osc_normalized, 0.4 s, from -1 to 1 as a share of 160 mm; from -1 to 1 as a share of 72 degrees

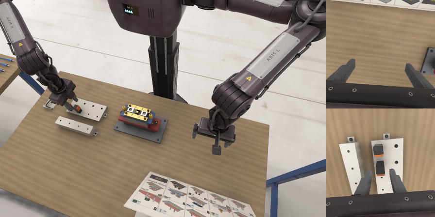R 408 -287 98, 0 0 -100, -100 0 0, 38. L 423 361 172, 0 0 -100, 1 -100 0, 110. Base. Camera 709 287 857, -46 -18 -87, -31 95 -3

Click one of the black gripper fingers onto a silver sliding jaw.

[-0.002, 0.009, -0.028, 0.000, 0.000, 0.000, 0.30, 0.000, 0.000, 0.000, 0.000, 0.000, 0.000, -1.00, 0.000, 0.000, 0.000]
